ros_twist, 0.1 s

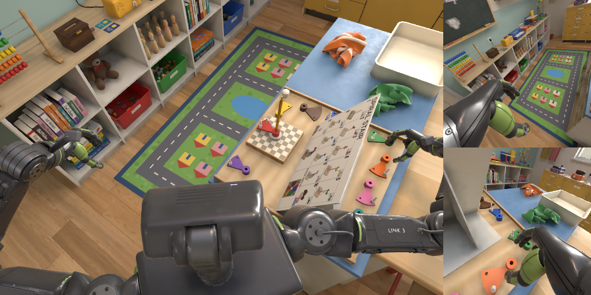R 233 -716 839, 16 36 -92, 92 -39 0, 62, tips 15 8 124, 24 85 125, 6 85 126, -10 40 66, -21 39 60. L 423 216 1079, 0 -34 -94, -100 0 -1, 63, tips 15 -8 125, 24 -86 126, 6 -86 125, -10 -40 66, -21 -39 59. Base. Camera -84 -14 1713, 53 -13 -84, -33 -94 -6

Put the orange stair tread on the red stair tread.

right_twist: {linear: {x: -0.003, y: 0.003, z: -0.118}, angular: {x: 0.00, y: 0.00, z: 0.00}}
right_gripper: {position: 0.038}
right_thumb: {thumb_x: 0.000, thumb_y: 0.035, thumb_z: 0.000}
right_index: {index_x: 0.000, index_y: -0.032, index_z: 0.000}
right_middle: {middle_x: 0.000, middle_y: -0.036, middle_z: 0.004}
right_ring: {ring_x: 0.000, ring_y: 0.000, ring_z: 0.000}
right_little: {little_x: 0.000, little_y: 0.000, little_z: 0.000}
left_twist: {linear: {x: 0.000, y: 0.000, z: 0.000}, angular: {x: 0.00, y: 0.00, z: 0.00}}
left_gripper: {position: 0.063}
left_thumb: {thumb_x: 0.000, thumb_y: 0.000, thumb_z: 0.000}
left_index: {index_x: 0.000, index_y: 0.000, index_z: 0.000}
left_middle: {middle_x: 0.000, middle_y: 0.000, middle_z: 0.000}
left_ring: {ring_x: 0.000, ring_y: 0.000, ring_z: 0.000}
left_little: {little_x: 0.000, little_y: 0.000, little_z: 0.000}
cmd_vel: {linear: {x: 0.000, y: 0.000}, angular: {z: 0.00}}
